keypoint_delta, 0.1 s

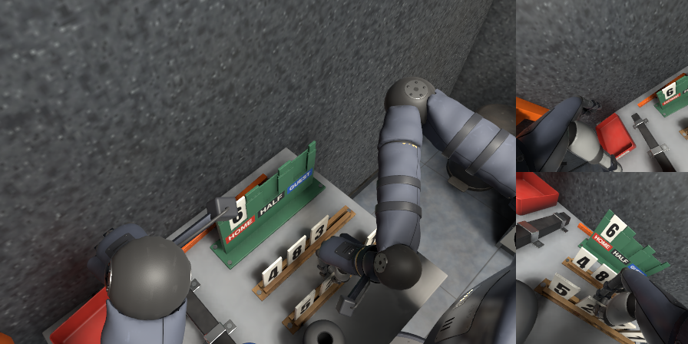R 115 826 323, 0 100 0, -68 0 74, 3, tips 15 35 125, 24 52 126, 6 53 126, -10 40 66, -21 39 60. L -175 538 219, 0 100 0, 70 0 -71, 96, tips 15 12 123, 21 -106 124, 4 -106 125, -13 -107 122, -28 -104 102. Camera 927, -4 81 58, 100 5 0

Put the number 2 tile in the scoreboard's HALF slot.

R495468507498500506504500499t501510496i498496497m500496497r500500498l500501498 L500500500501500500500500499
